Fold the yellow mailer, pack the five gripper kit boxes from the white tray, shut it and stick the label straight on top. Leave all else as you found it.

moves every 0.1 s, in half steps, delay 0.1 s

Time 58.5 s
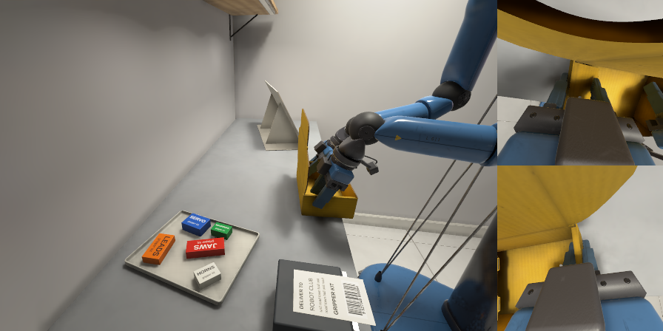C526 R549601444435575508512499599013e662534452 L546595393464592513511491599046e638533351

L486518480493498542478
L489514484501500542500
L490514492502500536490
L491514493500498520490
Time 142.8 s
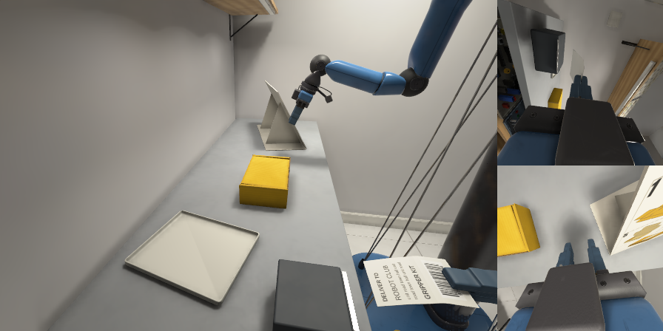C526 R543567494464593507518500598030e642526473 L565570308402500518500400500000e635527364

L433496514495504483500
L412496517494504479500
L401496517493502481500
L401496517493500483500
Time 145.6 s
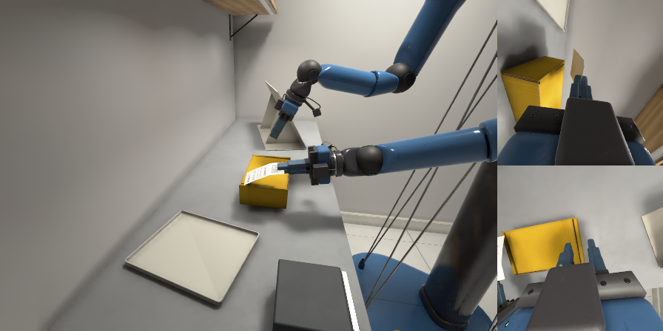C526 R520569454457590509519500598030e623521464 L519573401402513512487401503000e639526362

R454524433 L525514597503508516500
R452532435 L518522580501506508500
R453534437500500500500 L507534552502506498500
R458532446 L499540527498504490500
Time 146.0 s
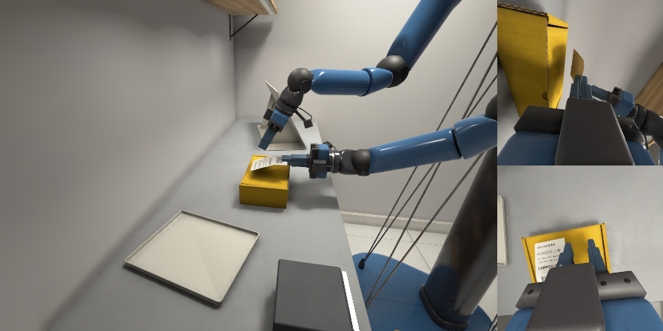C526 R509574439456589508518500598030e612515457 L524577421401503516497400501000e629526369

R466524457 L495538509498502486500
R481524471 L496526501498500488500
R494528491 L500512498
R500532500 L500502500500500498500
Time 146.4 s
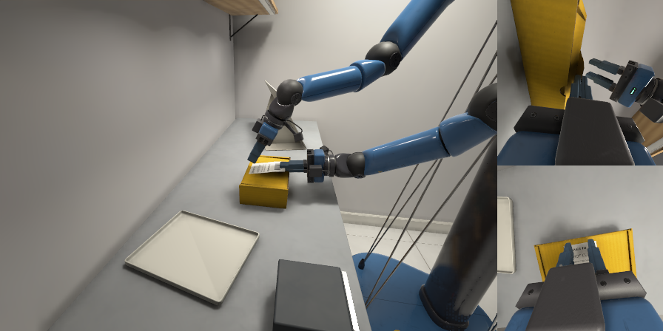C526 R502581430456589509519500598030e600506451 L524585425402511518489401502000e625526373

R500532502 L500498502500500498510
R500522502 L500496502
R500510500 L500494500
hold
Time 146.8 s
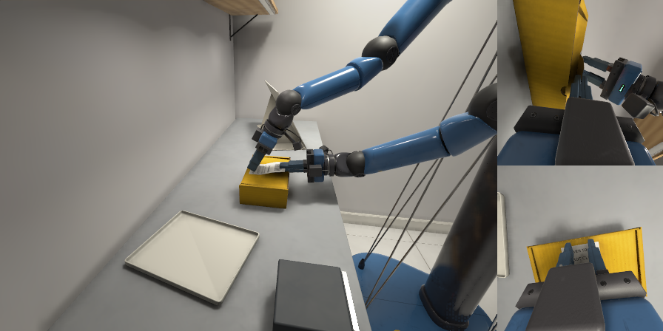C526 R501587430455589508518500598030e597503449 L524584425402512517488401502006e626526373

R502504500 L500498498
hold
hold
L500500500
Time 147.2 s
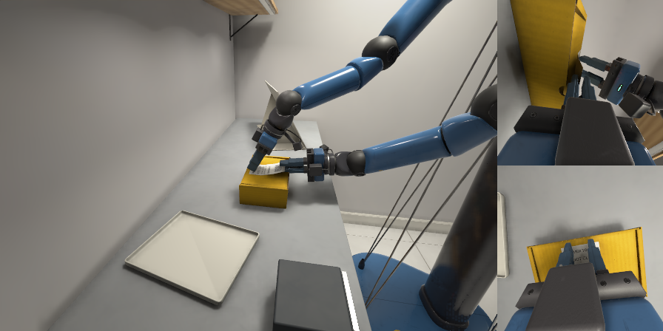C526 R501587430455589508518500598030e597503449 L524584425402512518488401502010e626526372

hold
hold
L514498498
L531498493
L542498487
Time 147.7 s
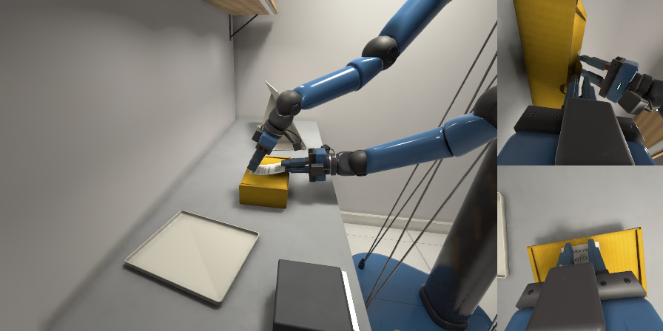C526 R501587430455589508518500598030e597503449 L526584424402513517488401502010e627526372

L545494480500500500504
L540488461
R502502500 L532484440500500502511
R512492498 L518484426
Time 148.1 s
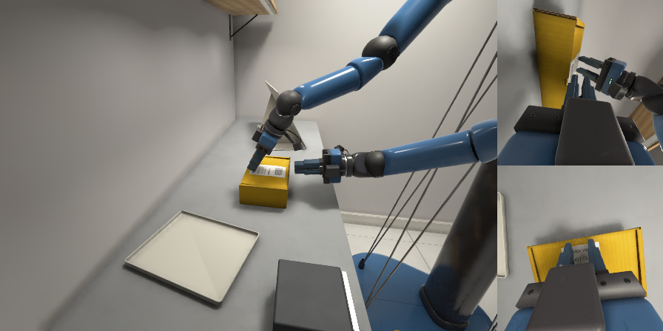C526 R501587430455589508518500598030e597503449 L535582418402513517488401503010e636527363

R524482496 L502482420500500502522
R537486494 L492482420
R547498492 L488482421500500500512
R536512496 L489484425
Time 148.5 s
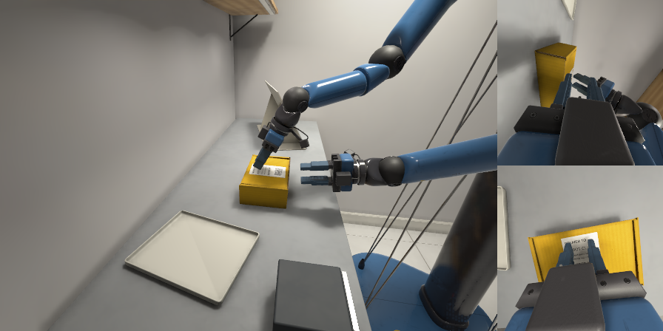C526 R508585428456589508518500598030e604509451 L535578400402512518488401502039e648525356

R518520499 L490486429500500500506
R511508496 L487488439
R517486495 L489492449
R530482495 L493494469
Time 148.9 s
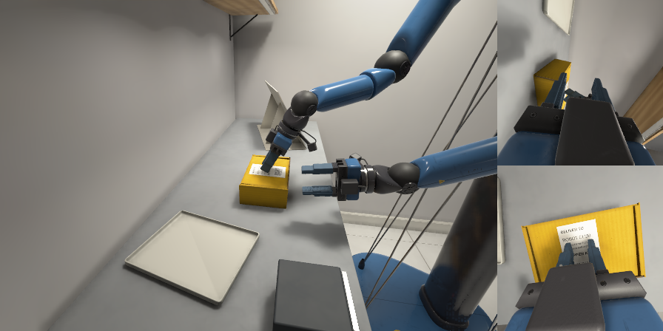C526 R512586427456589508518500598030e609512452 L533575385402512518488401502050e655524359

R543494492 L500498488
R540510495 L502498498
R524520496 L502500500500498500500
R510504498 L498500500
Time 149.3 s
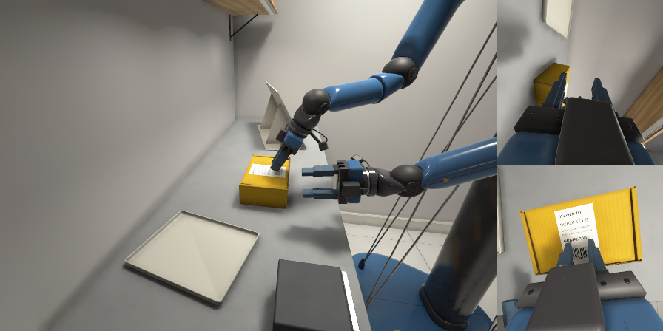C526 R520586426456589508518500598030e617517453 L532575383402512518488401502050e656524360

R504476499500500500503
R508450513
R518436533500500500506
R526442558
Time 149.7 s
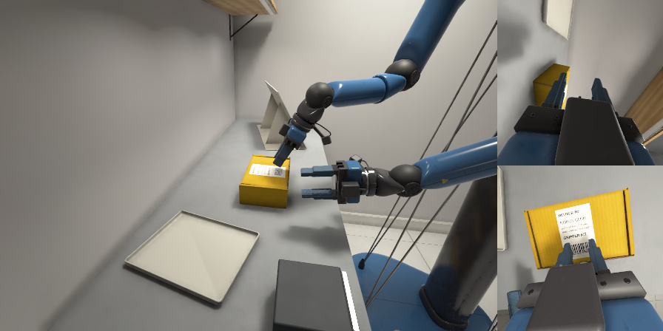C526 R522579428455589508518500598036e620519455 L532575383402512517488401502050e655524360

R534460579500500500504
R534472592
R535476593502500500504
R534478592
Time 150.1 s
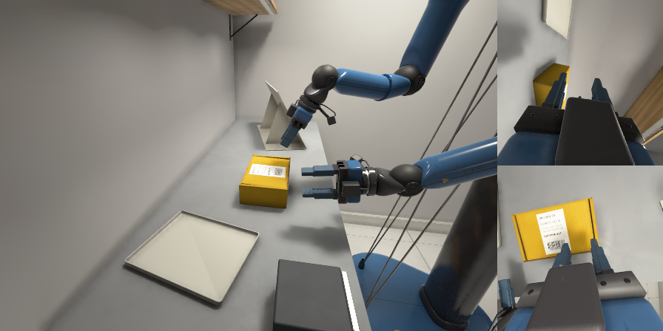C526 R530570445455589508518501598044e631523463 L532575383402512517488401502050e655524360

R534478592500502500504
R534478592
R536476589
R529480574502500500500
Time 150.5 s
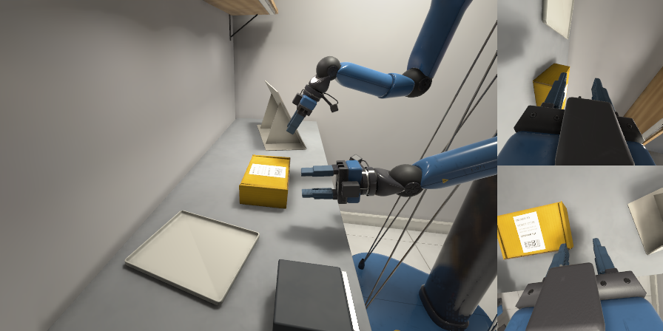C526 R537565466455589508519501598048e641526468 L532575383402512517488401502050e655524360

R519486553
R511492531
R504498511502500500503
hold
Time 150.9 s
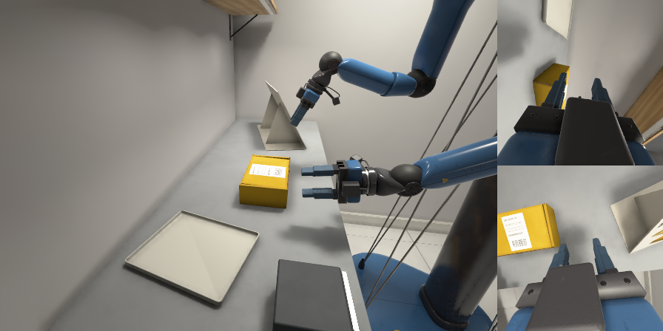C526 R542563476455589508518500598048e646526470 L532575383402512517488401502050e655524360

R500500498500500500500
R500500500
hold
hold
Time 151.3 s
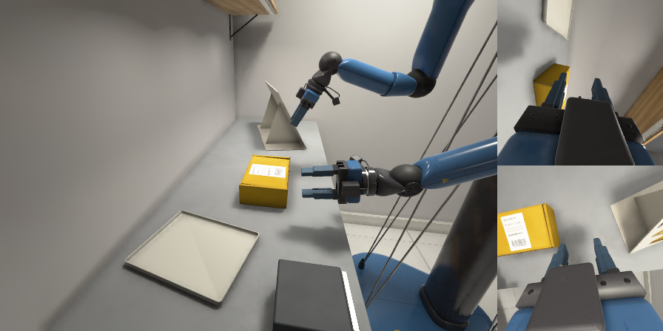C526 R541563476455589508518500598051e646526470 L532575383402512517488401502050e655524360

hold
hold
hold
hold
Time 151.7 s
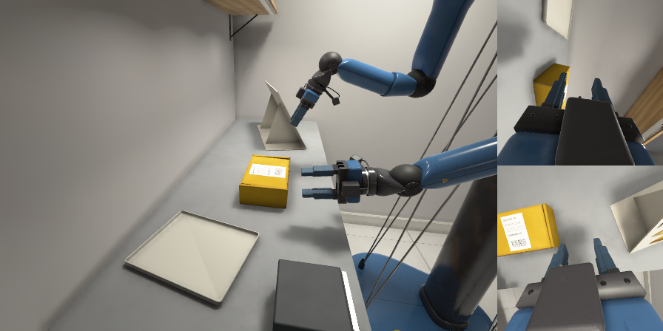C526 R541563476455589508518500598051e646526470 L532575383402512517488401502050e655524360

hold
hold
hold
hold
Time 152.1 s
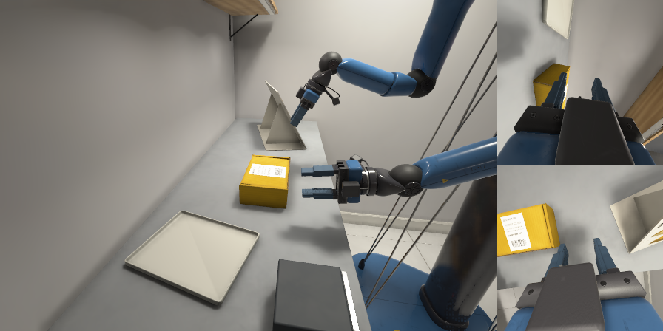C526 R541563476455589508518500598051e646526470 L532575383402512517488401502050e655524360

done
